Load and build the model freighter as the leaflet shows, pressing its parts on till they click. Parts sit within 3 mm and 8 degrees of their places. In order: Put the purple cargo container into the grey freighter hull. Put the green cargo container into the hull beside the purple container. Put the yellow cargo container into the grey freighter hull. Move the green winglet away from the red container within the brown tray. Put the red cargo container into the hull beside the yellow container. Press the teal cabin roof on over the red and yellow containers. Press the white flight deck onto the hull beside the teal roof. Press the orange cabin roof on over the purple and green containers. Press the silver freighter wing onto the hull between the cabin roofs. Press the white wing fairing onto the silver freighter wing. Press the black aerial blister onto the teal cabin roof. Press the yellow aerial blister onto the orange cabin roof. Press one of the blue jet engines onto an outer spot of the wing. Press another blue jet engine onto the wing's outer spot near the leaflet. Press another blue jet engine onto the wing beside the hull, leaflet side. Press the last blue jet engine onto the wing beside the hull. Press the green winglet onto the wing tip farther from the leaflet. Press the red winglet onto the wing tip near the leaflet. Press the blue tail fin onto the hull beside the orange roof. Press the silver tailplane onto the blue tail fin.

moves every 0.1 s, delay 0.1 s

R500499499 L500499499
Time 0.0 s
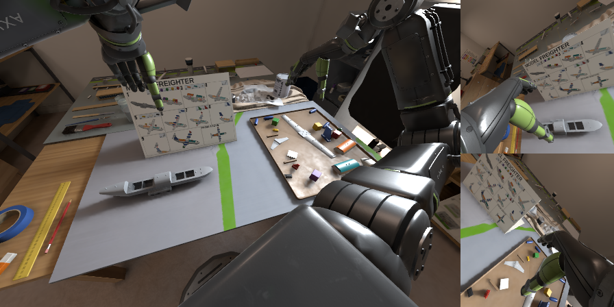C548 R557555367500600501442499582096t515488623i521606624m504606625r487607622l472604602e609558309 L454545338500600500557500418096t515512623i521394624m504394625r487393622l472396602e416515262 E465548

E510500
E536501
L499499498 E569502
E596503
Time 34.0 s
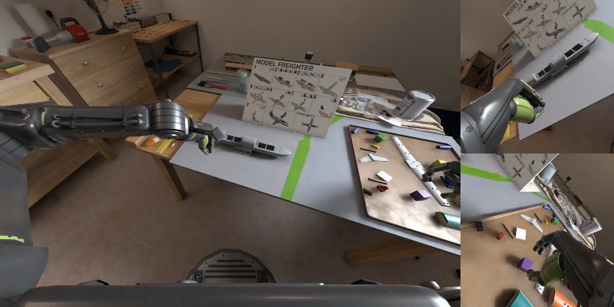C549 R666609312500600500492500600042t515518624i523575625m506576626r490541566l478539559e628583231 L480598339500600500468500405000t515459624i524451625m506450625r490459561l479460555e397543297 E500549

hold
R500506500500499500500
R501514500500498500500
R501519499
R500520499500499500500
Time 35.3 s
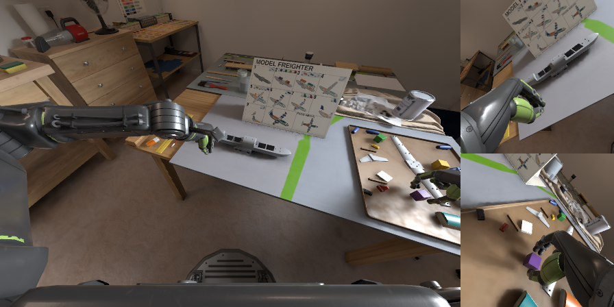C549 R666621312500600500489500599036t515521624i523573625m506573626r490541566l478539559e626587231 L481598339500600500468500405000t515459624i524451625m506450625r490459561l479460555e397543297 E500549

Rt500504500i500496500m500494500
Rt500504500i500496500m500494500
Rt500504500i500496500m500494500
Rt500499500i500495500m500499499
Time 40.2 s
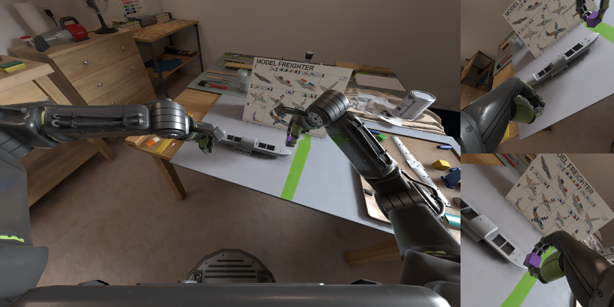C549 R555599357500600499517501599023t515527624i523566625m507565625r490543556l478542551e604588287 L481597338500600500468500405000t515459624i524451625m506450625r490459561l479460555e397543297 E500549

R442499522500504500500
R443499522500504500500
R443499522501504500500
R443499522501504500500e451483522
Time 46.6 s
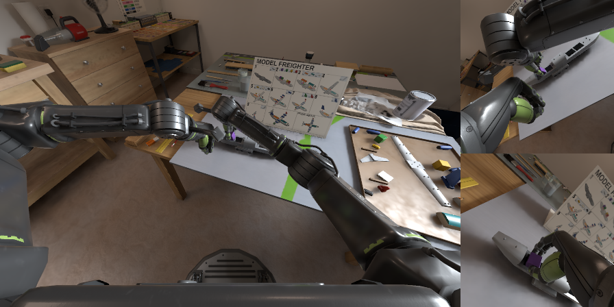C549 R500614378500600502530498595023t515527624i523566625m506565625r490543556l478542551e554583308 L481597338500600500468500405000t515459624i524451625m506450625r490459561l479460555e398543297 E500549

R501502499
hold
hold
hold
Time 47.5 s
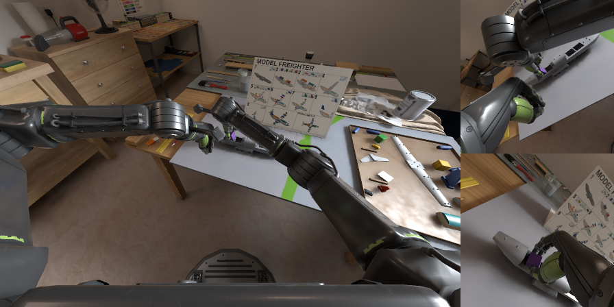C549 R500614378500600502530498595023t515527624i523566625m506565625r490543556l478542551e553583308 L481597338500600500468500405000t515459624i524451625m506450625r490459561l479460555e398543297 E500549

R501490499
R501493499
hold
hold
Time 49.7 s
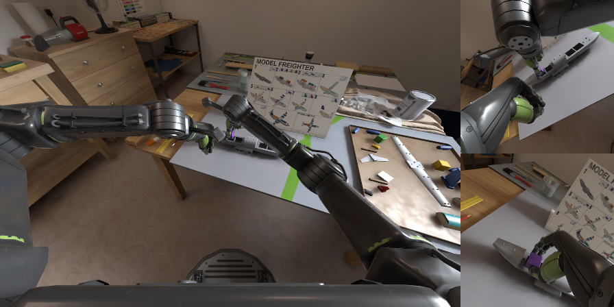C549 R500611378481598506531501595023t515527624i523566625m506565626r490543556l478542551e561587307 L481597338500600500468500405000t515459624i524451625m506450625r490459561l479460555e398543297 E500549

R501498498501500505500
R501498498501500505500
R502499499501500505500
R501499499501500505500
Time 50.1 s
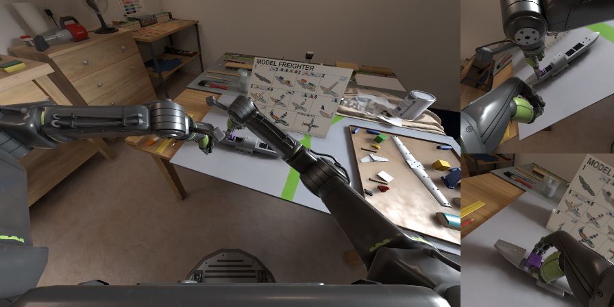C549 R500611378473596506531502595023t515527624i523566625m506565626r490543556l478542551e563589305 L481597338500600500468500405000t515459624i524451625m506450625r490459561l479460555e398543297 E500549

R501499499501500505500
R501499499501500504500
R501500499501500504500
R501501498
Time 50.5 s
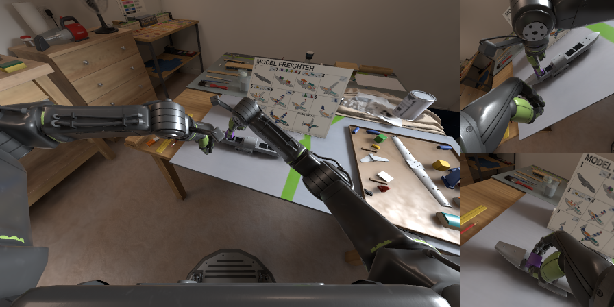C549 R500611378467594508531503595023t515527624i523566625m506565626r490543556l478542551e565591304 L481597338500600500468500405000t515459624i524451625m506450625r490459561l479460555e398543297 E500549

R501502499
R501502500
R502503500
R503503500
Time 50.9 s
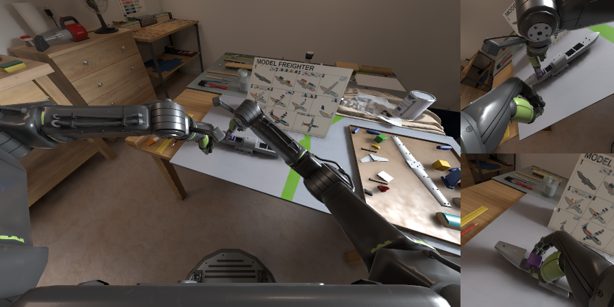C549 R500612378465593508530503595023t515527624i523566625m506565626r490543556l478542551e566592303 L481597338500600500468500405000t515459624i524451625m506450625r490459561l479460555e398543297 E500549

R503503500
R501503499
R500504499
R500506498
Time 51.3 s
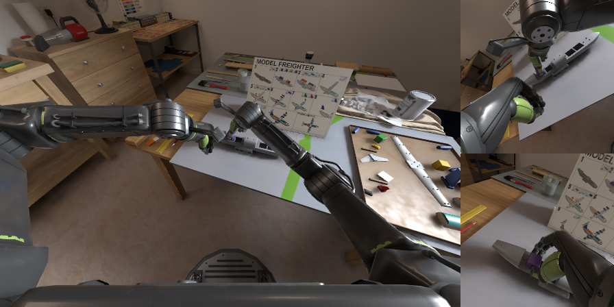C549 R501613378465593508530503595023t515527624i523566625m506565626r490543556l478542551e566593303 L481597338500600500468500405000t515459624i524451625m506450625r490459561l479460555e398543297 E500549

R500507498
R500507498i499492498
R501506499
hold
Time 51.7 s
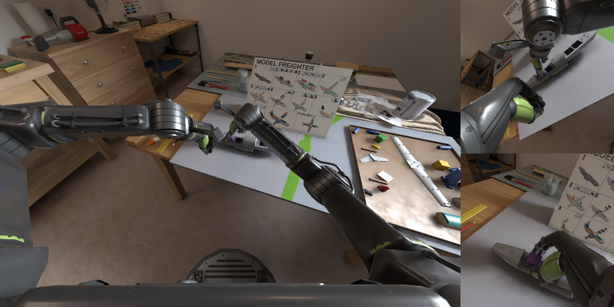C549 R501615378464593508530503595023t516528624i523567625m506565625r490543556l478542551e566594302 L481597338500600500468500405000t515459624i524451625m506450625r490459561l479460555e398543297 E500549

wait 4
R502503498
hold
Rt498513496m500493498
hold
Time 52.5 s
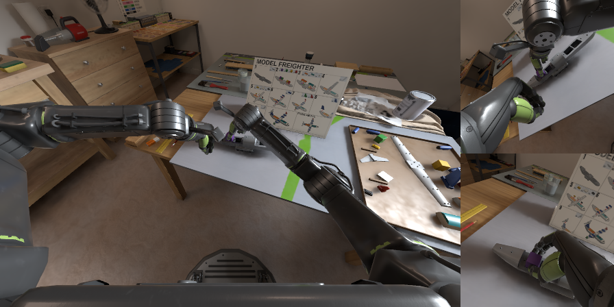C549 R501615378464593508530503595023t517528624i523567625m506565625r490543556l478542551e566594302 L481597338500600500468500405000t515459624i524451625m506450625r490459561l479460555e398543297 E500549

hold
hold
R502502498501500500500
Rt497513497
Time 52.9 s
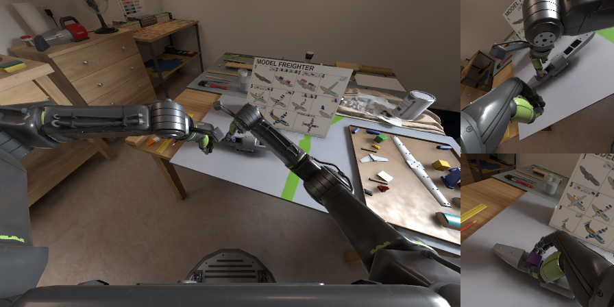C549 R501615378464593508530503595023t517528624i523567625m507565626r490543556l478542551e566594302 L481597338500600500468500405000t515459624i524451625m506450625r490459561l479460555e398543297 E500549

R502502498502499501500
R502502498
R502502498501499500500
R502502498502500500500
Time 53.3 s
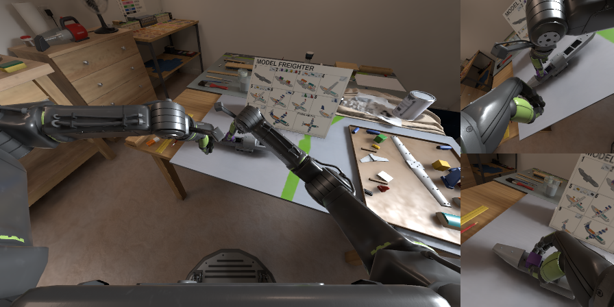C549 R501615378463592510529501596023t516528624i523567625m507565626r490543556l478542551e567595301 L481597338500600500468500405000t515459624i524451625m506450625r490459561l479460555e398543297 E500549

R503502498502500501500
R503502498501499501500
R502502498501499500500
R502502498502500500500
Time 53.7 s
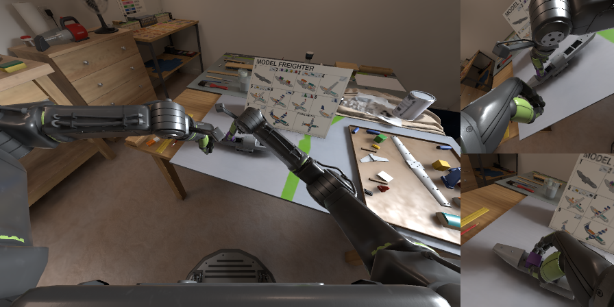C549 R501615378462592512528499596023t516528624i523567625m507565626r490543556l478542551e569595301 L481597338500600500468500405000t515459624i524451625m506450625r490459561l479460555e398543297 E500549

R502502498502500501500
R502502498501499501500
R502502499501499500500t496513496
R502502499502499500500
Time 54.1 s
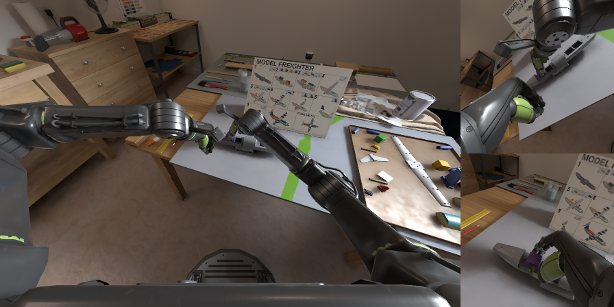C549 R501614378461591514527497596023t516528624i523567625m507565626r490543556l478542551e570596300 L481597338500600500468500405000t515459624i524451625m506450625r490459561l479460555e398543297 E500549

R502502498e506500498
R503502498501500501500
R503502499502500501500
R502502499502499500500
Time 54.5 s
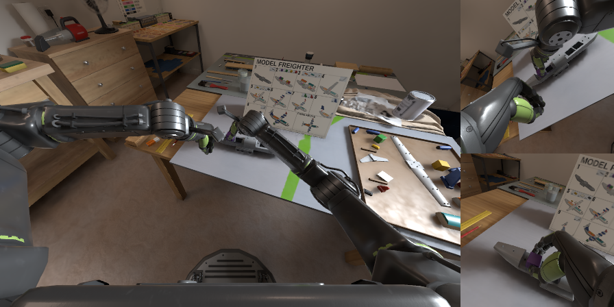C549 R501614377460590516526495596023t515528624i523566625m507565626r490543556l478542551e571596300 L481598339500600500468500405000t515459624i524451625m506450625r490459561l479460555e398543297 E500549

R502502499501499500500
hold
hold
hold
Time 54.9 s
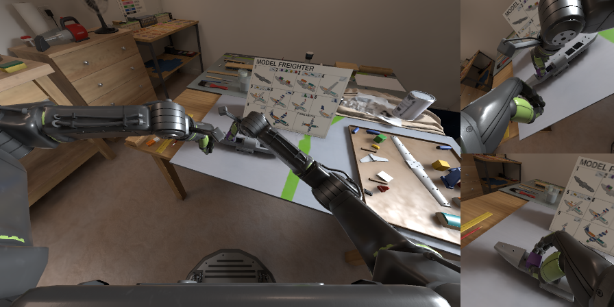C549 R501614377459590517525494597023t515528624i523566625m507565626r490543556l478542551e572597299 L481598338500600500468500405000t515459624i524451625m506450625r490459561l479460555e398543297 E500549

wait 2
R502504499
R502506499
R502507499
R502508499
hold
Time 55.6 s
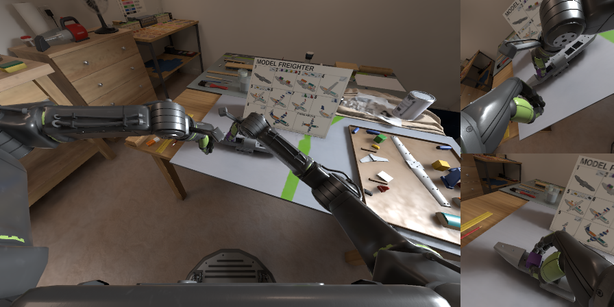C549 R501615377459590517525493597023t515528624i523567625m507565626r490543556l478542551e572597299 L481598338500600500468500405000t515459624i524451625m506450625r490459561l479460555e398543297 E500549

hold
hold
hold
hold
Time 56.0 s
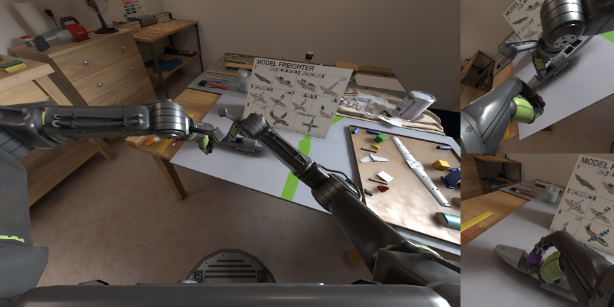C549 R501615377459590517525493597023t515528624i523567625m507565626r490543556l478542551e572597298 L481598338500600500468500405000t515459624i524451625m506450625r490459561l479460555e398543297 E500549

Rt499506499i500495499m500497499
Rt500499500i500499500m500499500
Rt500498500i500502500m500502500
Rt499496500i499504500m500504500
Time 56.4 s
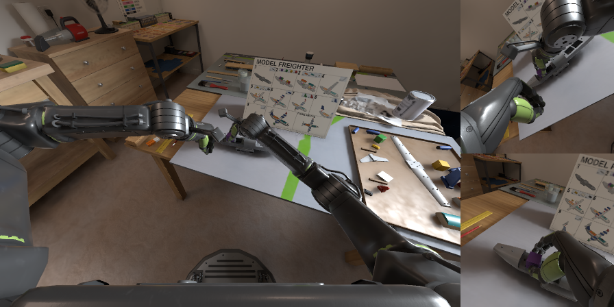C549 R502616377459590517526494596026t515526624i524568626m507566626r490543556l478542551e572598298 L481598338500600500468500405000t515459624i524451625m506450625r490459561l479460555e398543297 E500549

R500500498501500500500t500495500i500505500m500508500r500499502l500499501
Rt500495500m500508500r500499504l501497503
Rt500498500m499508500l500499503
R501501500m499504500r500499506l501498503
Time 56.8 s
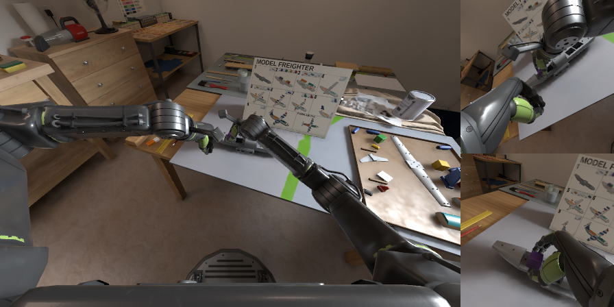C549 R502616377459590517525493596038t515521624i524573626m507573625r490541559l478540553e572598298 L481598338500600500468500405000t515459624i524451625m506450625r490459561l479460555e398543297 E500549

R501495500m500499500r500499505l501499505
R501487499r500499505
R500477499m500498500r500500502l500500503
R500469500r500500501
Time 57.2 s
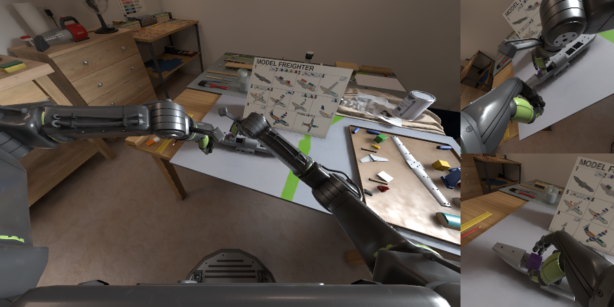C549 R502613377459590517526493596038t515521624i524573626m506574625r490540565l479539559e572597298 L481598338500600500468500405000t515459624i524451625m506450625r490459561l479460555e398543297 E500549

R500468500
R500473499
R500482499
hold
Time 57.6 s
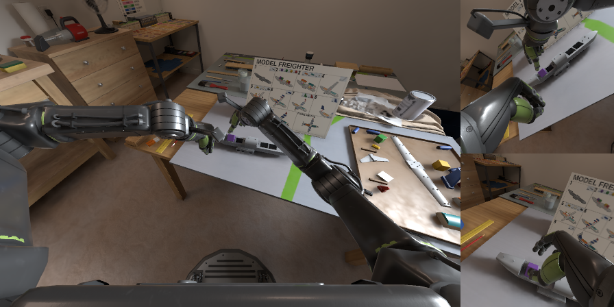C549 R502601377459590518526493596037t515521624i524573626m506573625r490540566l479539559e571592302 L481598338500600500468500405000t515459624i524451625m506450625r490459561l479460555e398543297 E500549

hold
R501499499
hold
B504498500
R500499499 B515495500
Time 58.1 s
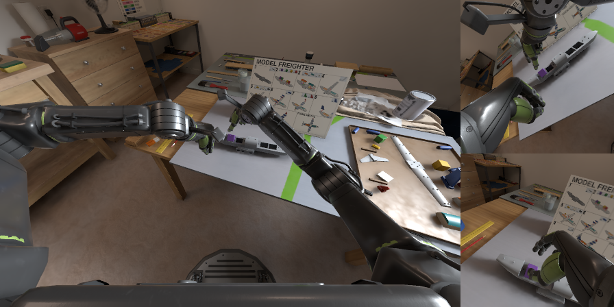C549 R502600377459590517526493596037t515521624i524573626m506573625r490540566l479539559e571592302 L481598338500600500468500405000t515459624i524451625m506450625r490459561l479460555e398543297 E500549

B526491500
B530489500
B524491500
hold
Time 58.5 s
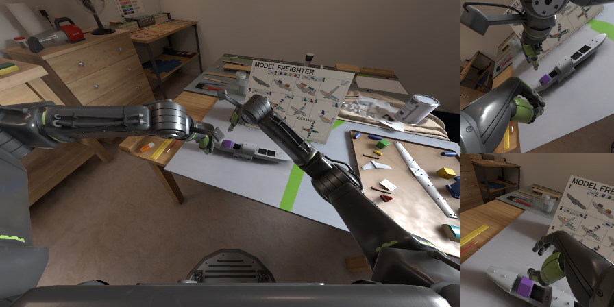C550 R502601377459590517526493596037t515521624i524573626m506573625r490540566l479539559e570592300 L481598338500600500468500405000t515459624i524451625m506450625r490459561l479460555e397543295 E500549

hold
hold
hold
hold
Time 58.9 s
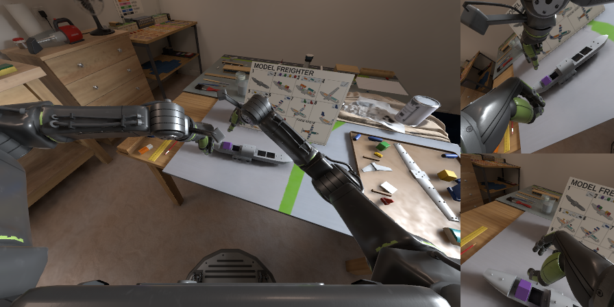C549 R502599377459590518525492596037t515521624i524573626m506573625r490540566l479539559e572592303 L481597338500600501468501405000t515459624i524451625m506450625r490459561l479460555e398543298 E500549

hold
hold
hold
hold
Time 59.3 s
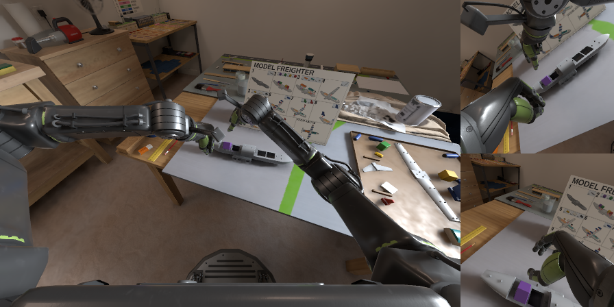C549 R502600377459590517525493596037t515521624i524573626m506573625r490540566l479539559e571592302 L481598338500600500468500405000t515459624i524451625m506450625r490459561l479460555e398543297 E500549

hold
R499497498496499498500t500497500i500502499m500502500
R498495497490498495500
R496494497484498491500i500502500m500502500
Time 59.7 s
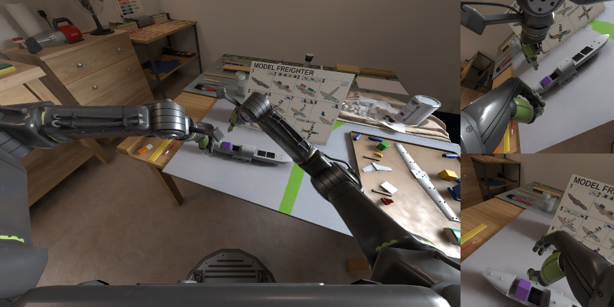C549 R501600376461591513524497597040t515520624i524574625m506574625r490540566l479539559e570591303 L481598338500600500468500405000t515459624i524451625m506450625r490459561l479460555e398543297 E500549

R495497496479497488500
R494499494475496487500
R494502493474496487500e467458516
R495506493478497489500e470464511
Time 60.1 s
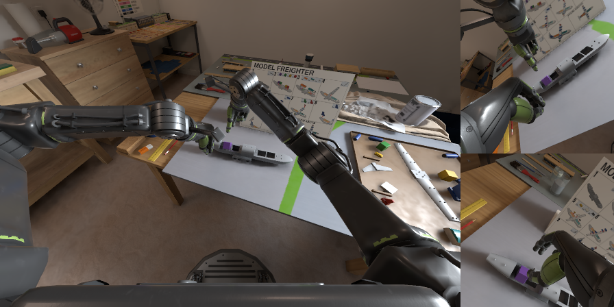C549 R499600373478595479521525594043t515518624i524576625m506576625r490540566l479539559e559579310 L481598338500600500468500405000t515459624i524451625m506450625r490459561l479460555e398543297 E500549

R497511495483498491500e473474505
R499516497490499495500e484487502
R501516499e496499500
R501510499
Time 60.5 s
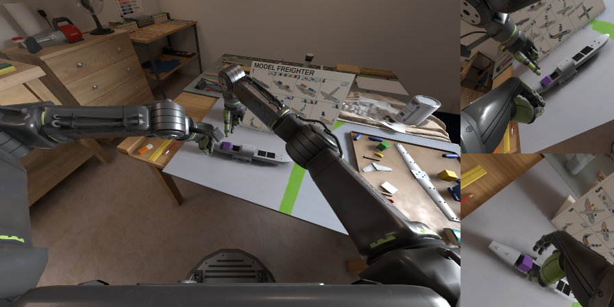C549 R499605371489590458523543587043t515518624i524576625m506576625r490540566l479539559e549567313 L481598338500600500468500405000t515459624i524451625m506450625r490459561l479460555e398543297 E500549

R501503499501500500500
hold
hold
hold
R500505497
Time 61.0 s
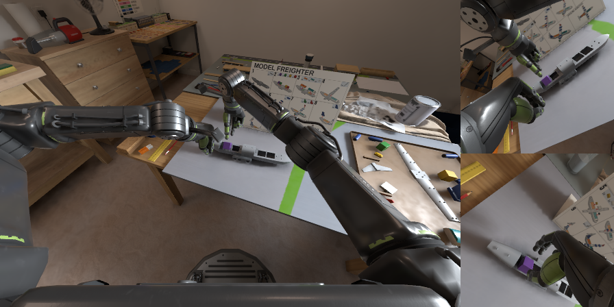C549 R498608371490591459523542588043t515518624i524576625m506576625r490540566l479539559e549568313 L481598338500600500468500405000t515459624i524451625m506450625r490459561l479460555e398543297 E500549

R500511494
R500513493
R500511494
R499509495
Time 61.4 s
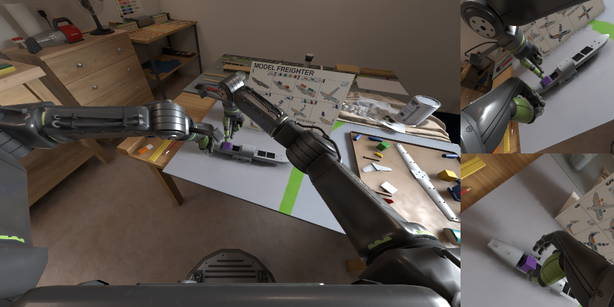C549 R498612369490591459523542588043t515518624i524576625m506576625r490540566l479539559e550571312 L481598338500600500468500405000t515459624i524451625m506450625r490459561l479460555e398543297 E500549

R499506495
R500504497
hold
hold
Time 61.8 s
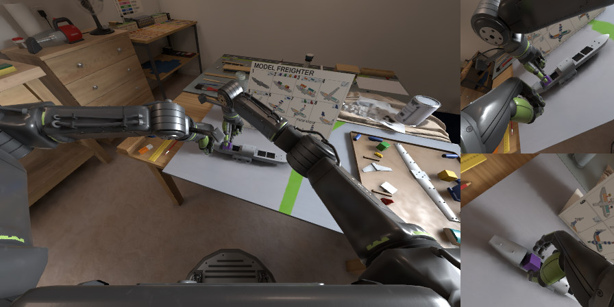C549 R498615368489591459523542588043t515518624i524576625m506576625r490540566l479539559e551574312 L481598338500600500468500405000t515459624i524451625m506450625r490459561l479460555e398543297 E500549

hold
Rt500505500i500495500m500495500
hold
Ri500495500m500495500
Rt500503500i500495500m500495500
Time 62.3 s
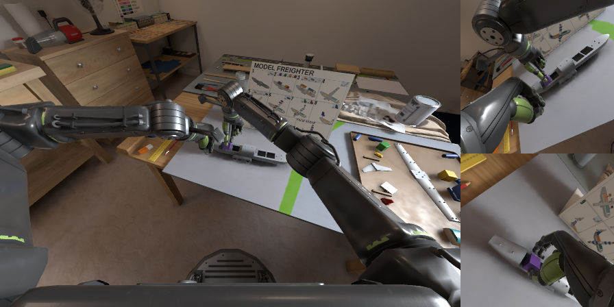C549 R498615368489591459523542588034t515522624i524571625m506571625r490540566l479539559e551574312 L481598338500600500468500405000t515459624i524451625m506450625r490459561l479460555e398543297 E500549

Rt500503500i500495500m500495500
Rt500503500i500495500m500495500
Rt500503500i500495500m501500500
Rt500499500i500499500m500499500
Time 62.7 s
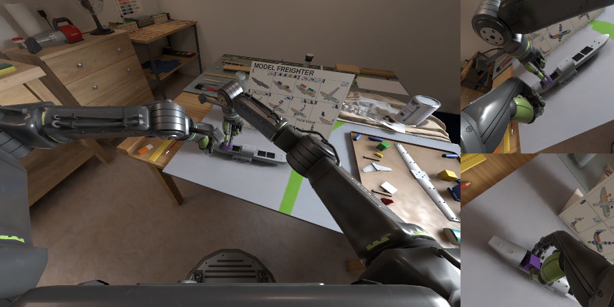C549 R498615368489591459523542588027t515524624i524566626m506567626r490540566l479539559e551574311 L481598338500600500468500405000t515459624i524451625m506450625r490459561l479460555e398543297 E500549

Rt501504499i499498499m500497499
Rt501509498i499496498m500495498r500500497l501500498
Rt501511498i499495499m500494498
Rr500500497l501500497
